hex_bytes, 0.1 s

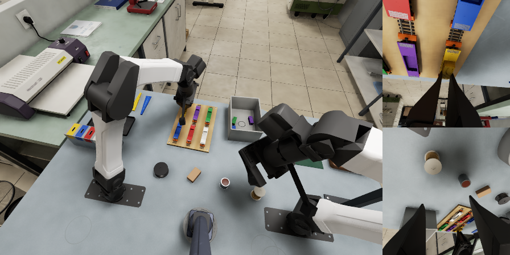R 201 503 197, -25 94 24, -85 -10 -52, 75. L -29 596 551, 1 89 46, -97 -9 22, 14. Camera 636, 0 80 59, 100 0 0

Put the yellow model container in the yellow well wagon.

8008008008008008000008008008008008008009C5
